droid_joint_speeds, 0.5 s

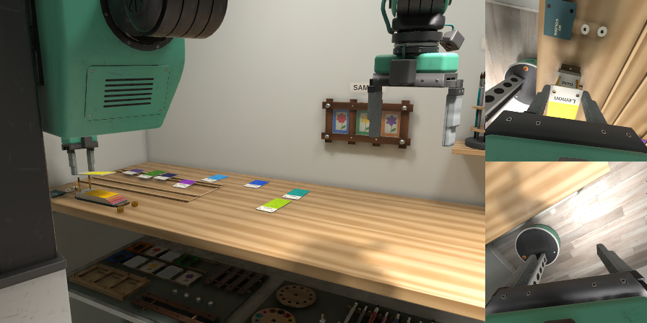R joints -1 125 -20 132 -73 53 -150, 362 -449 321, 0 0 -100, 0 -100 0, 110. L joints 60 107 -106 109 93 -47 -76, 231 618 96, -4 -13 -99, 95 31 -8, 57. Torso joints 822. Base. Camera -257 -757 424, 64 73 -22, 75 -66 -1

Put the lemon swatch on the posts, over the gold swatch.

[0.00, 0.00, 0.00, 0.00, 0.00, 0.00, 0.00, 0.00, -0.02, -0.05, -0.04, -0.04, 0.00, 0.06, 0.00, 0.57, 0.000, 0.000, 0.000, 0.000]
